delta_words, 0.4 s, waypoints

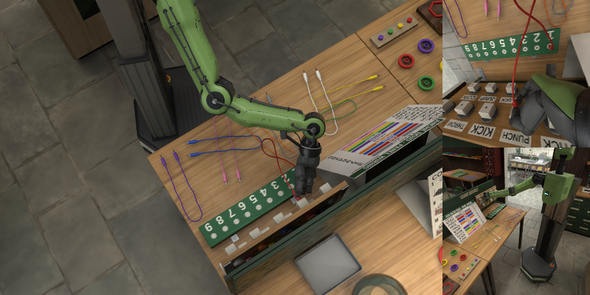R 141 1468 401, -18 5 -98, 5 100 5, 1, tips 18 35 107, 19 57 108, 7 45 62, -10 43 56. Base. Camera 2512, -5 93 36, 100 6 0

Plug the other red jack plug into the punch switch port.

R right 11 down 1 away 32 tipaway 1 cw 1 tipright 3 open 5t501496500i500503500m500500500r500500500 B500500500
